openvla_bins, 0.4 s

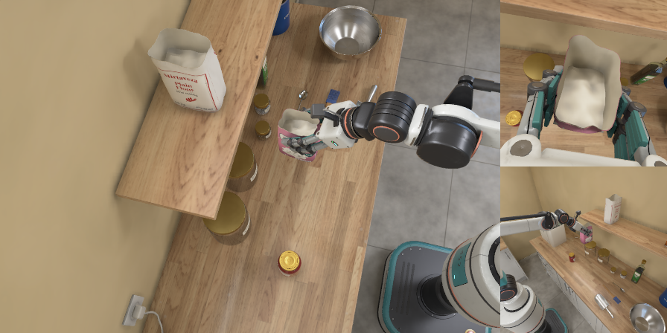R 113 -80 990, -58 4 82, 38 -87 30, 60. Camera 1398, -10 -37 -92

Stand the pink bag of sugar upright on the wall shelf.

83 125 64 126 124 116 106
